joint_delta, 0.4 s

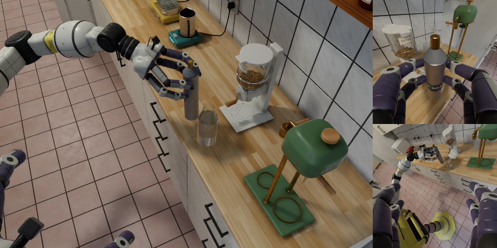R joints 119 56 -56 104 127 -86 129, 510 -243 604, 33 71 -62, 60 -67 -44, 202, tips 29 -117 235, 29 116 235, -29 116 235, -29 -116 235. L joints 85 57 -68 98 -90 40 -89, 929 305 290, 71 -60 -38, -64 -77 1, 48, tips 29 36 234, 29 -38 234, -29 -38 234, -29 38 234. Torso joints 549. Camera 649 -522 1116, 19 60 -78, 95 -32 -1

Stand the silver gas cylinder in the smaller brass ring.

R501500500500500499501500 L562498505576448550634485t500479493i500533488m500532488r500469489
